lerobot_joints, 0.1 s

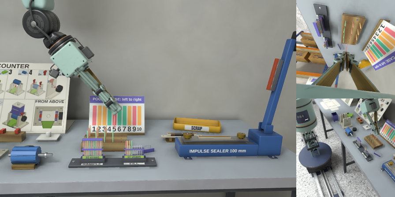R joints -49 51 122 57 -36 -10, 668 478 144, 64 0 -76, 1 100 0, 3. Torso joints 259. Camera 698 -339 332, 10 98 -19, 100 -9 3
{"j1.pos": -48.7, "j2.pos": 50.9, "j3.pos": 121.7, "j4.pos": 56.6, "j5.pos": -35.6, "j6.pos": -9.5, "grip.pos": 2, "t1.pos": 259.5}

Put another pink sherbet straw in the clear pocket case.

{"j1.pos": -45.2, "j2.pos": 49.2, "j3.pos": 123.6, "j4.pos": 52.6, "j5.pos": -35.4, "j6.pos": -8.8, "grip.pos": 3, "t1.pos": 259.3}
